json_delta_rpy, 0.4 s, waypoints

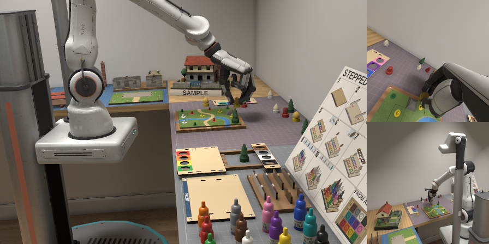R 577 140 78, 1 0 -100, 100 0 1, 15, tips 21 47 176, 34 83 178, 9 83 178, -14 60 80, -31 60 73. Base. Camera 542 -1332 464, -11 95 -30, 99 10 -5

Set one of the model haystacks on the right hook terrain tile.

{"arm": {"position": {"x": -63.9, "y": 46.9, "z": -9.0}, "rotation": {"roll": 0.2, "pitch": 0.4, "yaw": 0.2}, "grip": 0.00, "thumb": {"thumb_x": 0.8, "thumb_y": 9.1, "thumb_z": -2.4}, "index": {"index_x": -1.0, "index_y": -5.2, "index_z": -1.5}, "middle": {"middle_x": -0.2, "middle_y": -4.6, "middle_z": -1.9}, "ring": {"ring_x": 0.0, "ring_y": 1.7, "ring_z": -0.8}, "little": {"little_x": 1.0, "little_y": -0.9, "little_z": 0.5}}, "base": {"forward": -0.1, "left": -0.3, "turn_left": 0.0}}
